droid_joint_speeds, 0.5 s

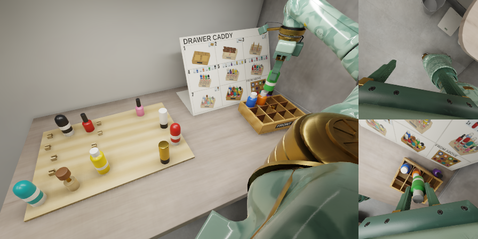R joints 106 109 -75 78 138 -139 13, 238 -714 1001, 0 1 -100, 15 -99 -1, 33. L joints 148 76 -121 134 144 -113 83, 362 317 997, 0 1 -100, -18 -98 -1, 110. Torso joints 244. Base. Head -52 42. Camera 158 -66 1285, 46 -58 -67, -78 -62 0

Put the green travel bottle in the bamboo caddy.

[0.06, -0.02, 0.00, -0.24, -0.09, -0.04, -0.21, 0.78, 0.00, 0.00, 0.00, 0.00, 0.00, 0.00, 0.00, 0.00, 0.001, 0.000, 0.000, 0.000, 0.00, 0.00]
